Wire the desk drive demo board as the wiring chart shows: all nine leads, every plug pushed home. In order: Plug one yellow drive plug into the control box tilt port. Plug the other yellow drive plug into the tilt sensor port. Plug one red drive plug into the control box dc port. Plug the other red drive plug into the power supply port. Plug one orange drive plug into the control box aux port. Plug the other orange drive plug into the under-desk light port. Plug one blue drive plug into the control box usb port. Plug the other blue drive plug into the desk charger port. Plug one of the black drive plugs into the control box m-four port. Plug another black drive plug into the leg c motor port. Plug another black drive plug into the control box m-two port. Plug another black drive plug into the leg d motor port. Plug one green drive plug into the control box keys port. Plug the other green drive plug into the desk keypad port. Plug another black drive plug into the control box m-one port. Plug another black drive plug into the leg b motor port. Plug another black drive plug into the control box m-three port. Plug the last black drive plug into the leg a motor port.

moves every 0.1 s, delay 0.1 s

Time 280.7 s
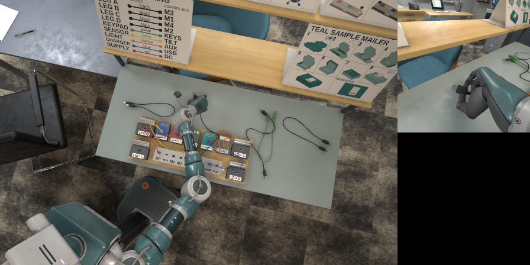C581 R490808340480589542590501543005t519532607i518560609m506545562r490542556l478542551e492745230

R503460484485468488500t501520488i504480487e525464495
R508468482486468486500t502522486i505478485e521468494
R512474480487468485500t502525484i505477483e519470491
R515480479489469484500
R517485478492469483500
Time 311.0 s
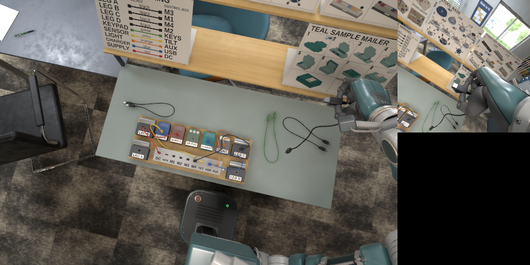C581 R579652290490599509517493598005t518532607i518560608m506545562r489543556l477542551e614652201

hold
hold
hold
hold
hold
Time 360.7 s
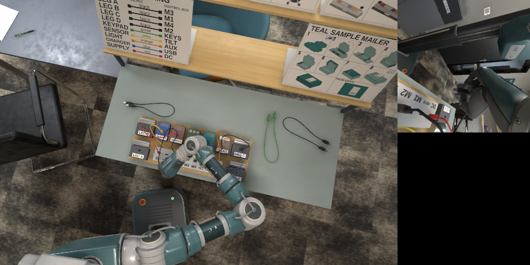C581 R452784254434575507473486405001t515535607i518557610m507546562r490544556l478542551e536731212

R456508503500473520500t505525482i506475480
R456507503500477517500t505521486i505478484r500500499
R463505502500483513500t504517490i504482488m500500499r500501498l500501499
R479502500500491507500t503513493i503486491
Rl501500500
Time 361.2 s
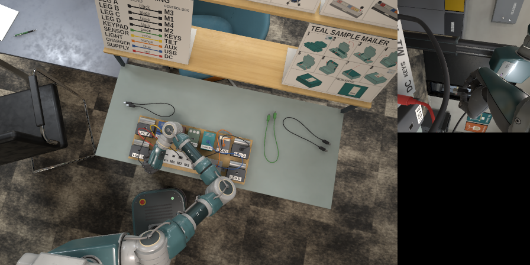C581 R431787256417551476518484403001t515535607i518557610m507546561r490544555l477543550e514755229

Rm500500501r500499500
hold
hold
hold
R498500500
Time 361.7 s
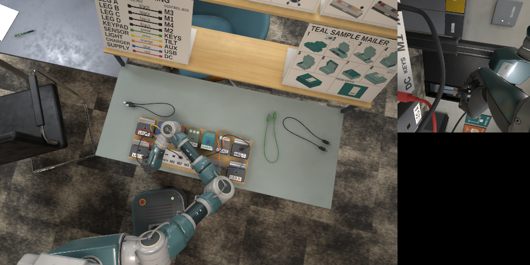C581 R431787256417551476519484403001t515535607i518557610m507546562r490543555l478542550e513756230

hold
hold
hold
B500497499
B500492496
B501485491
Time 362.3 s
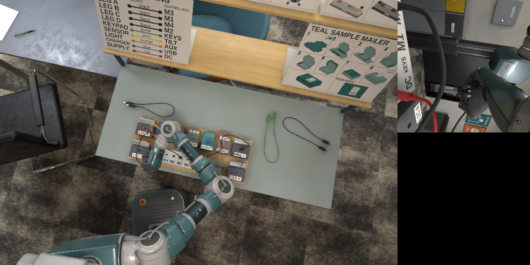C581 R431787256417551476518484403001t515535607i518557610m507546562r490543555l478542550e513756230

R501500499 B502479486
B502472482
B502466479
B502460476
B502456473
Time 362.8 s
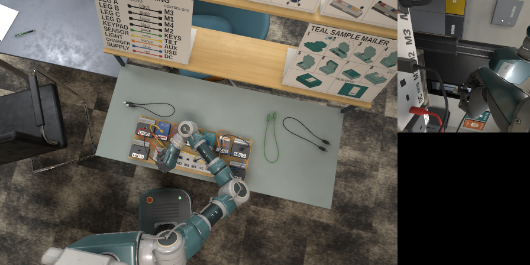C581 R447787257416551480513484402001t515535607i518557610m507546562r490543555l478542550e528756227

B502453470
B502450469
B502448468
B502448468
B502448467
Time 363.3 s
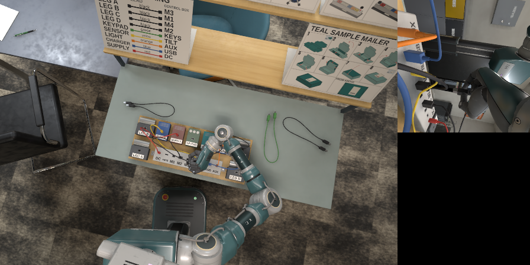C581 R485787257415551490502484401001t515535607i518557610m507546562r490543555l478542550e558756219

B502449468
B502451470
B502454472
B502458474
B502463476
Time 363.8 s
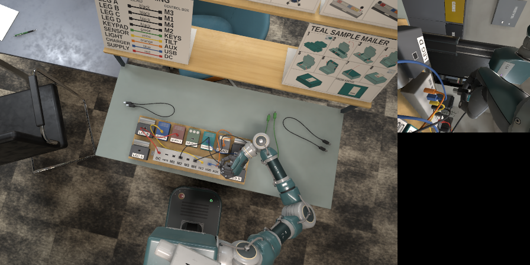C581 R520787253414551500491484402001t515535607i518557610m507546562r490543555l478542550e589756207

B502469480
B502474484
B501481488
B501488492
B500495497
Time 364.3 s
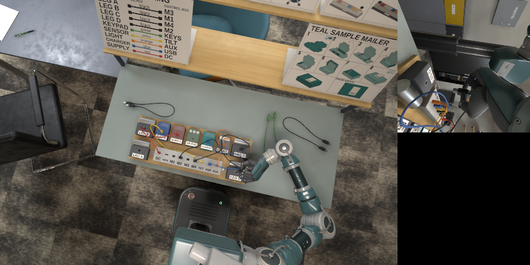C581 R539787249414551505485484402001t515535607i518557610m507546562r490543555l478542550e606756198

hold
hold
hold
hold
R500513498
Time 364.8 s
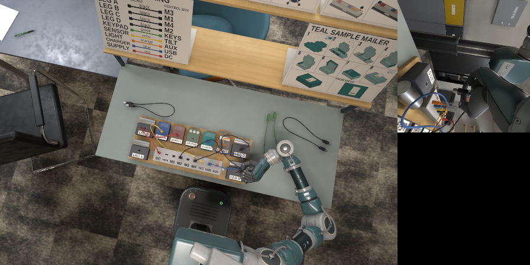C581 R539787249414551505484484403001t515535607i518557610m507546562r490543555l478542550e608756197

R499526497
R498530497
R498525498501500499500t502515492i503484490r500500501
R499515498t502513493i503486491
hold
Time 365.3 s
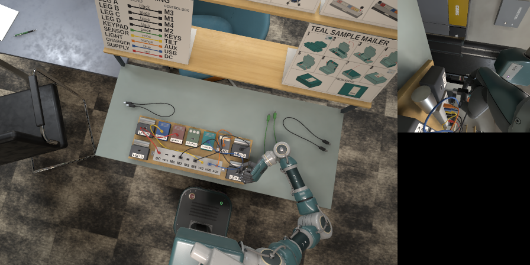C581 R540798248414551506484484402001t515535607i519557610m507546562r490543555l478542550e605759197

R499500499
hold
hold
hold
R498499499
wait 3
R498510500499498498500
R497519500498496496500
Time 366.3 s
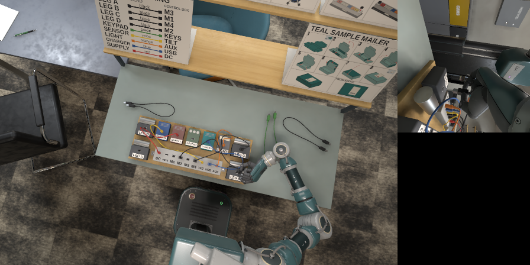C581 R540799248414552506484485402001t515535607i518557610m507546562r490543556l478542550e605759196

R497518500
R499511500499499498500
R499507499
R499506499t504513493
hold
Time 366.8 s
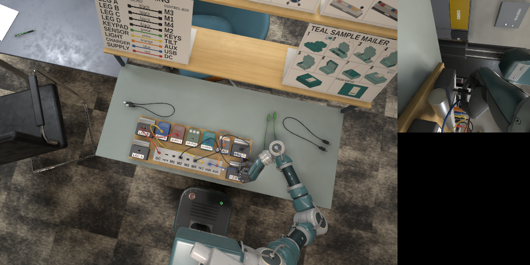C581 R539806248416555501487483402001t515535607i518557610m507546562r490543556l478542550e602761199

Rt505516492i504483489
Rt505518490i504481487
Rt506520488i505479485
Rt506522486i505477483
Rt507525483i506475479
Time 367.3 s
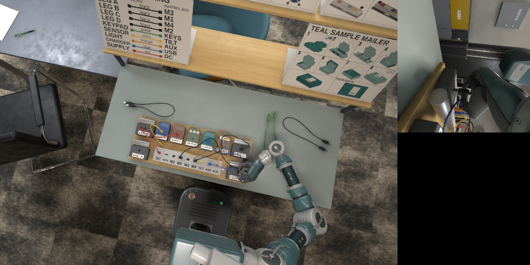C581 R539807248416555501487483402001t514535606i518558610m507546562r490543556l478542550e602761200

R499498499
R499494499
R499488499
R499485499t506522486i505478483r500500499
R499484499t505518490i504481487m500500499r499501498l500500499
R498485499t505514493i503485490
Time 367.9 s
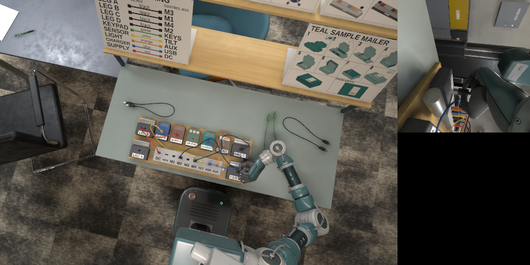C581 R539804248417555501487483402001t514535606i518557610m507546562r490543556l478542550e603760199

R499491499t505513493
Ri503486491r500500501l500500501
R499499499
hold
Rt502514493m500500501
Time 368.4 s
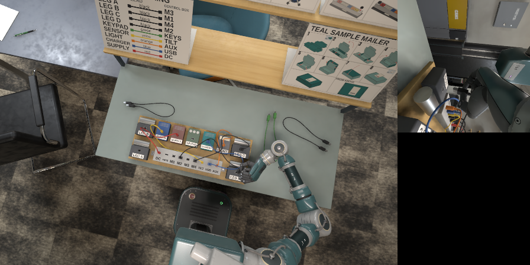C581 R539799248417555501487483402002t517535607i518557610m507546561r490544555l477542550e605759199

hold
hold
hold
R498506499504500501500
R498511499507500501500
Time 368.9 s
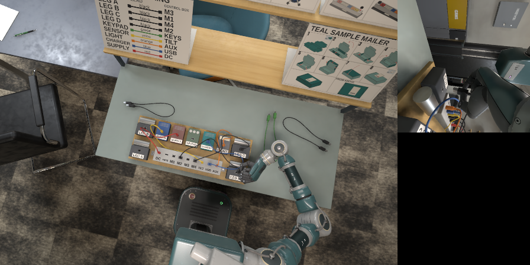C581 R539799248416555501487483402001t516535607i518557610m507546562r490544556l477542551e605759199

R498513498509500501500
R498512498509500501500
R498511498
R499508499
R499507500
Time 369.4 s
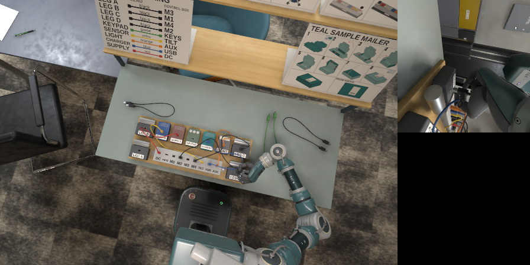C581 R539805248415552508488495401002t516535607i518557610m507546562r490544556l477542551e604760196

R499507500500500500500
hold
Rt504516491i504483489
Rt504519489i504481487
Rt505521487i505479485
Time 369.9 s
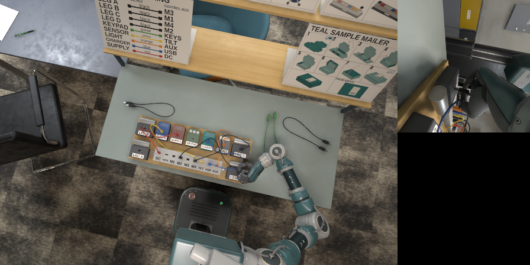C581 R539807248415552508488495401002t515535607i518557610m507546562r490544556l477542551e604761196

R499502499t506524484i506477482
R499498499t506526482i506475479
R500494499
R499488499
R499484499t506522486i505478483
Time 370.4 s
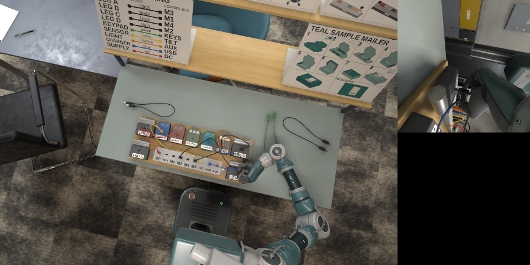C581 R539806248415552508487495401001t515535607i519557610m507546562r490544556l477542551e604760196

R498483499t505518489i504481487m500500499r500500499l500500499
R499485499t504514493i503485491
R499491499i503486491l501500500
Rt504514493
hold
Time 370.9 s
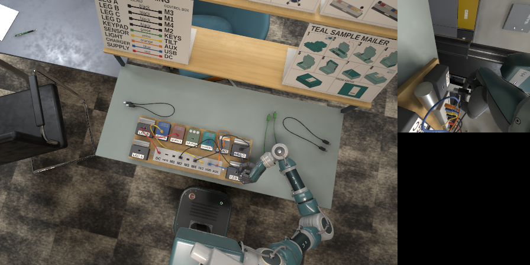C581 R539799248415553508487495401002t516535607i518557610m507546561r490544555l477542550e606758196

hold
Rm500500501r500500501
R499505499
R498516499499501500500
R498521499
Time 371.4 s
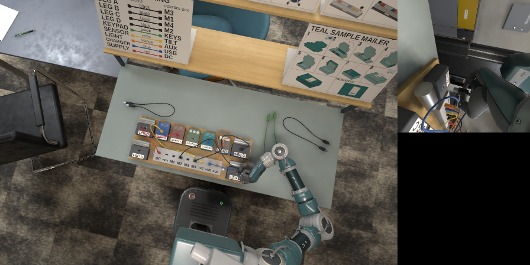C581 R539800248415552508488495401002t516535607i518557610m507546562r490544556l478542550e606758196

R498515500
R499508500
R499507499
R499506499
hold
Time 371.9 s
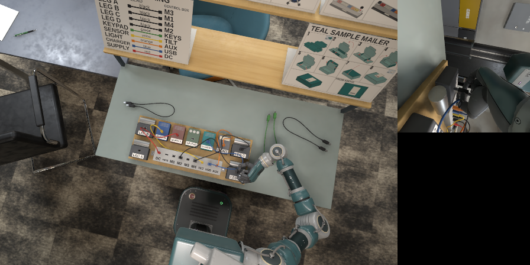C581 R539807248415552508487494401002t516535607i518557610m507546562r490544556l478542550e604761196

Rt503516491i503484489
Rt504519489i504481487
Rt504521487i505479485
Rt504523485i504477483
Rt505525483i505476481
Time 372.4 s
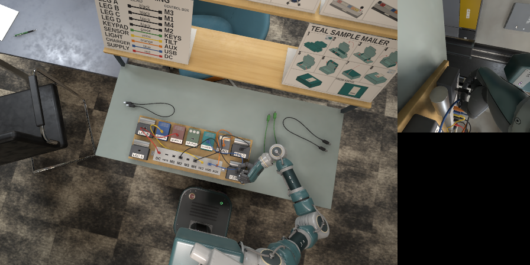C581 R539808248415552508487494401001t516535607i519557610m507546562r490544556l478542550e604761196

Rt506526482i506475479
R500501500
R500502500
R500503501
hold
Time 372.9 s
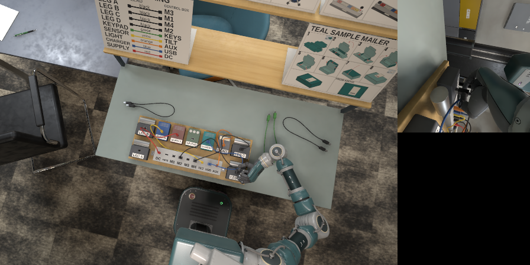C581 R539808248415552508487494401001t515535607i518558610m507546562r490544556l478542550e603761196

R500504501
R500503501
R500504501
R500505502
R500506502
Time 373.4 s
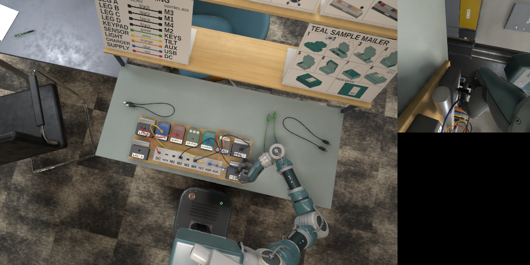C581 R539808248415552508487494401001t516535607i518558610m507546562r490544556l478542550e603761197

R500507502
R500508503
R499508503
R499509503
R499508503
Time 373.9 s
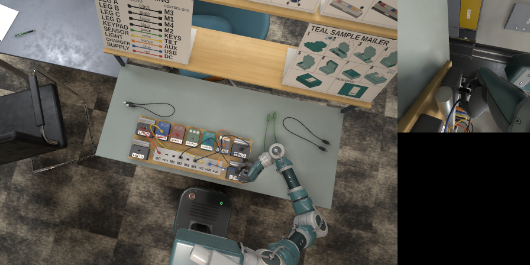C581 R539810249415552508487494401001t515537606i518559610m507546562r490544556l478542550e602762198

R499508503
R500509503
R500510503
R500510503
R500511503
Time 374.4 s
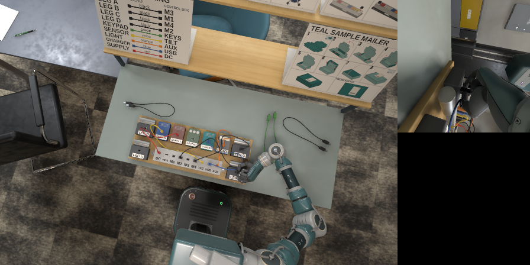C581 R539811249415552508487494401000t514538605i518561610m507546562r490544556l478542550e602762198

R500511503t507522485
R500510503
R500511502
hold
hold
R499505499500500500500t507519487i506473481m500499501r500499501l500499501
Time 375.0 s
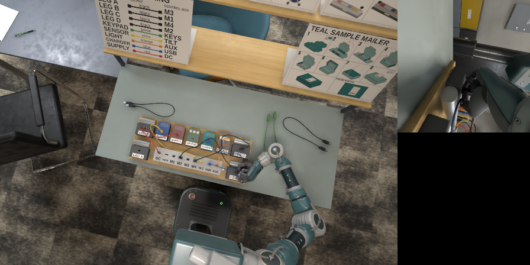C581 R539812249415552508487494401000t514539605i517562610m507546562r490544556l478542550e601762199

R498500496t505509494i504482489m500499505r500499502l501498503
R498498496t504496500i501497496m500498508r500499505l501498506
R499497497t504490503i500505498m500497509r500498505
R504497498t503490503i500507498m500500507r500499504l500499503
R509497498t501492502i499507500l500500502
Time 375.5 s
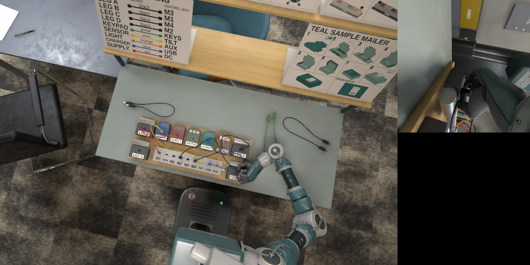C581 R539811249415552508487494401006t517532606i518563608m507542572r490541561l478540556e602762197

R515496497500499497500t500498500i500502500r500500502l500500502
R520493497499499494500r500500502
R528490496499500489500i500499500r500500502l500500502
R533488495498500485500r500500502l501500501
R535484494498500483500
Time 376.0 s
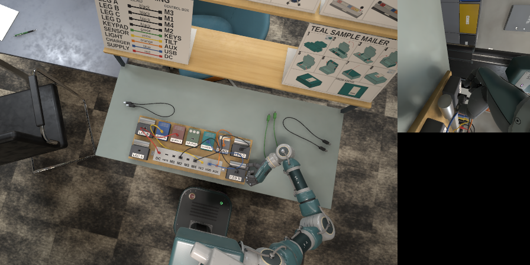C581 R550808247421561507487494401012t518528607i518566608m507544574r490541564l478540559e607757195

R533481495498500482500r500499501l501499501
R528476496498500481500r500499501
R520474497498500482500e515475502
R510482498498500488500e510481504
R503493499
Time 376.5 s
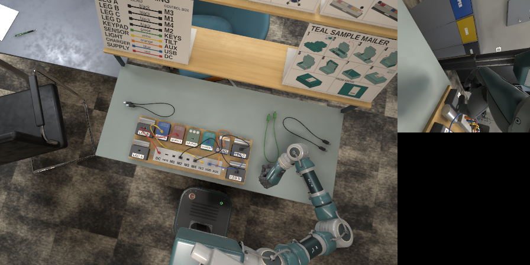C581 R566798245444583504485495401012t518528607i518566608m507544574r490540566l479539560e616745193

hold
hold
hold
Rt500498504i499503506
Rt500487513i497516515
Rt501474517i498530516
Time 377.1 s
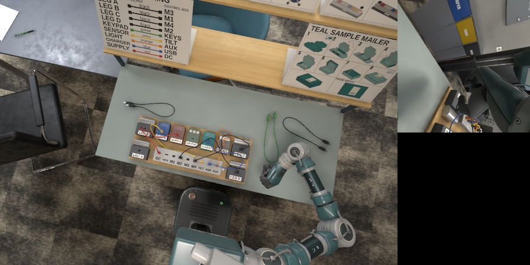C581 R567798245445584504485494401015t518526610i517569612m507544574r490540566l479539560e617743194

Rt498468512i499533508
Rt499473503
Rt497486498
Rt498494498
hold
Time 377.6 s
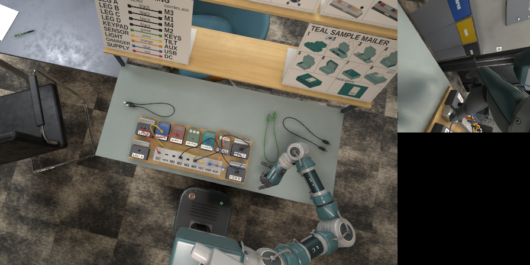C581 R567798245445584504485494401070t516490624i515605624m507544574r490540566l479539560e617743194

hold
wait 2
R502477501501499498500t500511502i500495502e506487502
R508457504501498496500t500517502i500489502e512472504
R525456511504496488500t500516501i500489501e513462510
R542469518506493479500t500511500i500489500e511457515
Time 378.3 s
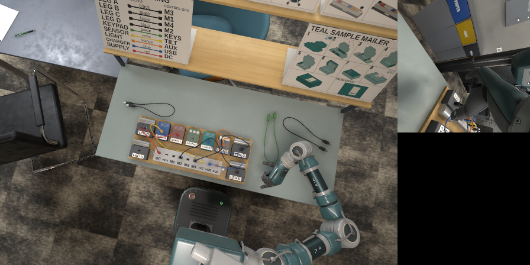C581 R568789246448585504486496401059t515497624i515599626m507544574r490540566l479539560e619738195

R553482523509491473500t500511500i500490500e508458516
R556492524511490470500t500513500i500489500e505464513
R556498523513490470500t500513500i500489500e503474508
R555499522513490472500t500510500i500490500e503483501
R549500518511492478500t500509500i500488500
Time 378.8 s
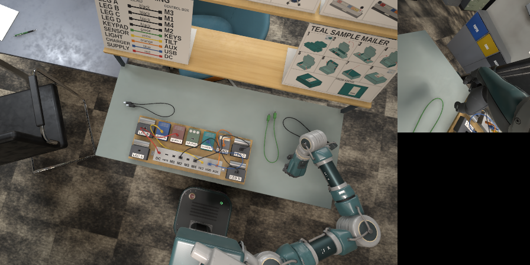C581 R596781258489598514503515401030t515517625i515581626m507544574r490540566l479539560e623719201

R539500515508494485500t500508500i500487500
R522500509505497492500t501509498i501488498m500500499r500500499l500501499
R507500503t500500499i500497500m499500500r499500500
Rt500504499i500494499r499500500
R498500499500500499500t501516495i502482494m500500498r500500498l500500498
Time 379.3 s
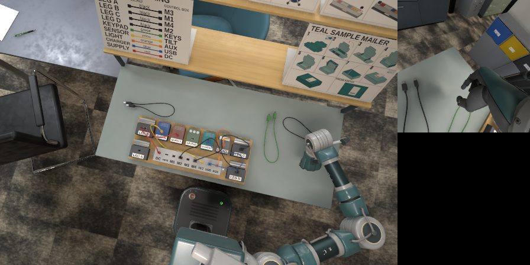C581 R614781265509596526516524404010t515529623i516564625m506544574r490540566l479539559e624716201

Rt500498501i500499500m500500501r501500500l500499500 B499501501
Rt500495502i499508502 B495506510
B487515525
Rr500500501 B478526543
B470535557
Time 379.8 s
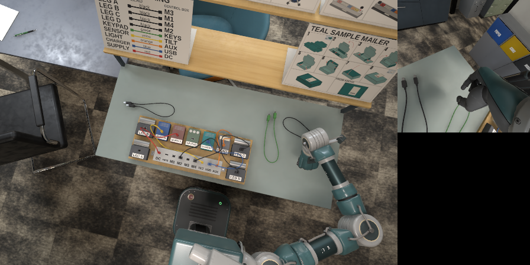C581 R612781266509596526518524405009t515530624i515563625m506544575r490540565l478539559e620716203

B465540566
B463542569
B464540566
B469534557
R502501499 B476526544
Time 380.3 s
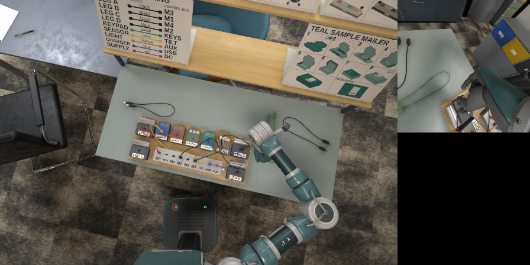C581 R560781274503596528541524412011t515528625i515565625m506544575r490540566l479538559e587716215

B486516527
B495506511
hold
hold
hold
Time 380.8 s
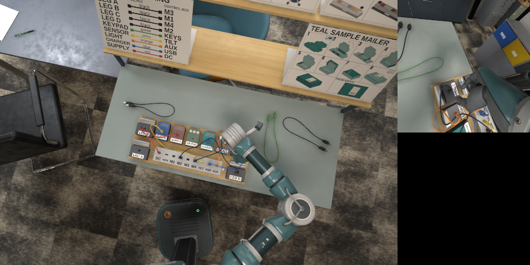C581 R542781274501596528548524416011t515528625i515565625m506544575r490540566l479538559e573716218

hold
hold
hold
hold
R515500514501495495500
